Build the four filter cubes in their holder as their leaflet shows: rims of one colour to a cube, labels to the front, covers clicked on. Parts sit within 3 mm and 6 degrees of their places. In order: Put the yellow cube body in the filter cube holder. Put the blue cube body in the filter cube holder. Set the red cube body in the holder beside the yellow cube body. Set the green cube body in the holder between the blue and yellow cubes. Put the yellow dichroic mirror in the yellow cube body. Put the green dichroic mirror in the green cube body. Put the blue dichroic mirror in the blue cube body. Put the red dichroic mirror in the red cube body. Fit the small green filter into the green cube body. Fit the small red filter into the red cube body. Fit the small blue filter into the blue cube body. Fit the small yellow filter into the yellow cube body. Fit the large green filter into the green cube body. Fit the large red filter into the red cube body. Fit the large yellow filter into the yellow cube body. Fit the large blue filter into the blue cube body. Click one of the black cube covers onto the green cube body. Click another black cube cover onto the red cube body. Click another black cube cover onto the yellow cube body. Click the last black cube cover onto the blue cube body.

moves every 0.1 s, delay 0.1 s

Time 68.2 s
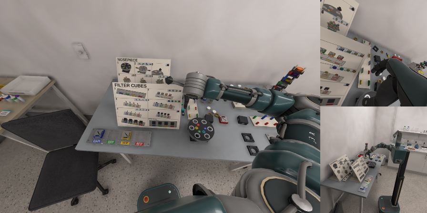C552 R542610347500600500550500587066t515506625i524587626m507586625r490540566l479539559e605564292 E486551

R558499507500519500500
R558499507500520500500
R558499507500520500500
R557499507500520499500
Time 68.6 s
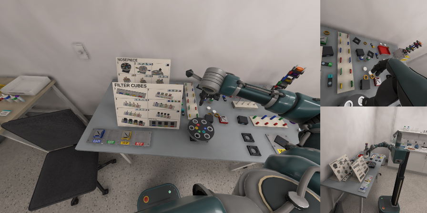C552 R565610350499600500572501570066t515506625i524587626m507586625r490540566l479539559e612561281 E486551

R558499507500519499500
R558499507500519499500
R558502507501519500500
R556508507501520500500
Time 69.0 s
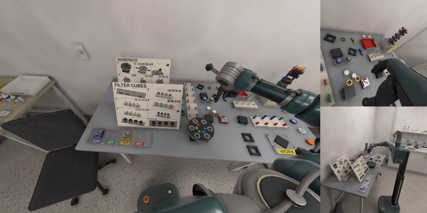C552 R589610354500600500587501548066t515506625i524587626m507586625r490540566l479539559e615558274 E486551

R551519506500520499500
R543532505500520499500e499502505
R533544503500519499500
R524550502501519499500
